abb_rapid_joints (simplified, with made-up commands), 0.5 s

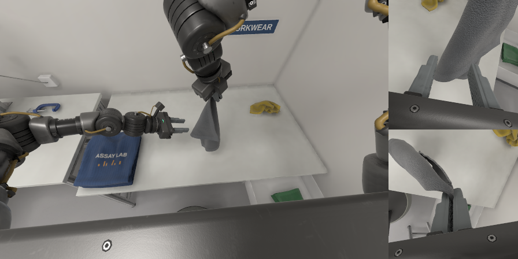R joints 132 -2 -121 112 -72 21 -23, 486 -119 1236, 24 -34 -91, 53 -74 42, 3. L joints 69 37 -99 111 -12 -9 69, 504 7 1061, 24 -85 -47, -96 -28 0, 43. Torso joints 888. Base. Head -5 55. Camera 122 -6 1573, 57 -5 -82, -9 -100 0
T_ROB_R: MoveAbsJ [131.8,-1.5,-120.5,111.7,-72.0,20.6,-23.4], v10, fine, tool0;
T_ROB_R: g_MoveTo 2.8;
T_ROB_L: MoveAbsJ [69.4,37.3,-98.6,110.6,-12.4,-8.5,68.9], v10, fine, tool0;
T_ROB_L: g_MoveTo 43.2;
Set_torso [888.3];
Set_base [0.0,0.0,0.0];
Set_head [-4.9,55.1];

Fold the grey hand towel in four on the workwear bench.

T_ROB_R: MoveAbsJ [131.8,-1.5,-120.5,111.8,-72.0,20.6,-23.3], v10, fine, tool0;
T_ROB_R: g_MoveTo 0.6;
Set_head [-4.8,55.0];
